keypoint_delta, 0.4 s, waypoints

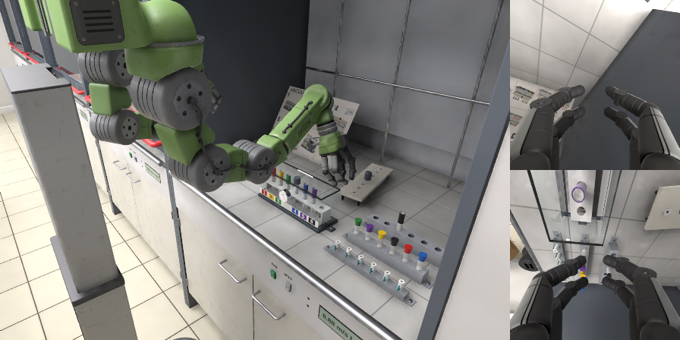R 266 517 937, 33 90 -28, 67 -1 74, 24, tips 19 -20 147, 18 20 147, -18 19 146, -18 -19 146. L -194 428 1403, 18 91 39, -92 1 40, 29, tips 18 22 147, 18 -23 146, -18 -22 146, -18 22 146. Base. Camera 695, 0 46 89, 100 1 0

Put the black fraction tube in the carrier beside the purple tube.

R613533428563479509537479516t500501499i500500499m500500500r500499500 L501500500495500502503500498i500500500m500501499r500499499 B500500500
